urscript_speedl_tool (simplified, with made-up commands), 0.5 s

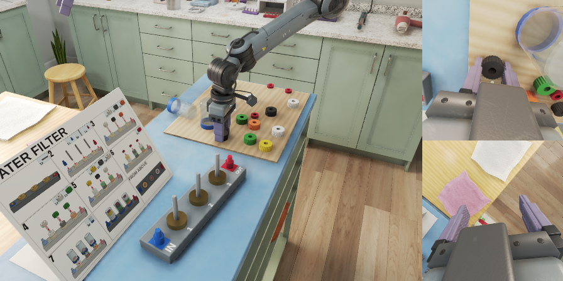R -470 285 1139, -44 88 -20, -42 0 91, 94. L 28 615 901, 0 100 0, 42 0 91, 38. Base. Camera 638, -1 58 82, 100 1 0

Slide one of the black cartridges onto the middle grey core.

right: speedl(in_tool([0.000, 0.000, 0.000, 0.00, 0.00, 0.00]), a=5)
right: rq_move(0)
left: speedl(in_tool([-0.004, -0.020, -0.064, 0.00, 0.00, 0.00]), a=5)
left: rq_move(181)
set_base([0.000, 0.000, 0.000])
